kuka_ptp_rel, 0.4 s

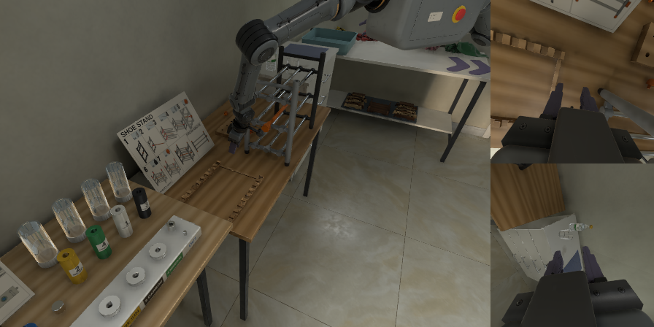R joints 2 55 -2 121 -48 -12 -28, 520 -253 468, 67 55 -50, 37 34 87, 40. L joints -28 74 -30 91 -14 -19 124, 245 560 103, 27 11 -96, 71 -70 12, 36. Torso joints 624. Base. Camera -772 910 862, 73 -29 -62, -36 -93 0

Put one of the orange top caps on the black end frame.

R: PTP_REL {A1 -0.10, A2 0.03, A3 0.06, A4 0.04, A5 0.01, A6 0.01, A7 0.01}
L: PTP_REL {A1 -0.06, A2 0.01, A3 -0.02, A4 0.02, A5 0.05, A6 -0.01, A7 0.01}
SET_base({forward 4.8, left 104.6, turn_left -13.79})
